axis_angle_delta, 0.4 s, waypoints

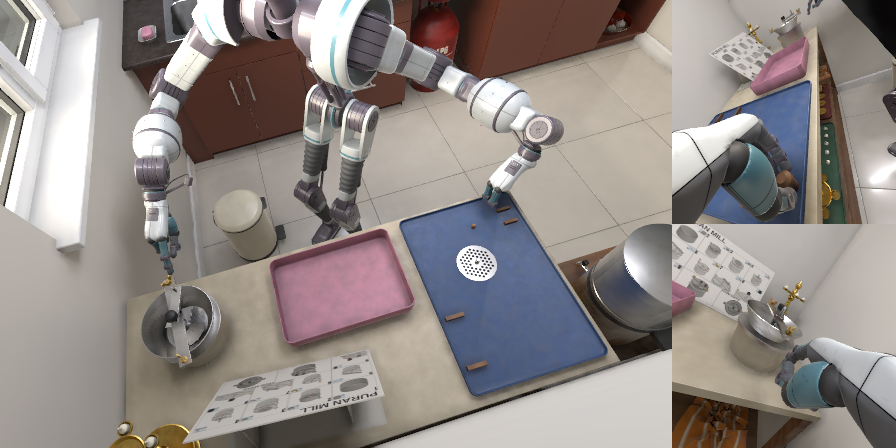R 656 -118 102, 22 14 -97, 83 50 26, 0, tips 45 96 117, 40 136 149, 8 50 80. L -71 633 43, 0 0 -100, -98 18 0, 20, tips 22 -34 153, 30 -77 154, 6 -73 154. Base. Camera 752 675 1113, -37 -35 -86, -56 83 -9

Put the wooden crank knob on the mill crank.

right position: 0.0 0.0 0.0; rotation: 0.09 -0.73 -0.68 0.2; thumb: 0.0 0.0 0.0; middle: 0.0 0.0 0.0
left position: 0.0 0.0 2.5; rotation: 0.72 0.60 -0.34 0.3; gripper: 0.5; thumb: 0.1 -1.1 -0.2; index: 0.0 0.7 -0.2; middle: 0.0 0.4 -0.1
base: 0.0 0.0 0.0
